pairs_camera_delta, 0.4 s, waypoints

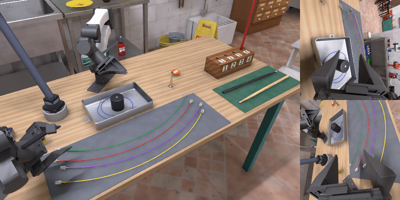R -271 116 705, 42 3 91, 56 78 -29, 75. L -114 -132 1023, 70 71 2, 6 -3 -100, 58. Camera 695, 0 -77 -63

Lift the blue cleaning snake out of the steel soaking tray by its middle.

L: position x=+6 y=+15 z=+2 rotation rx=-15.5 ry=-28.2 rz=-4.2 grip=-19
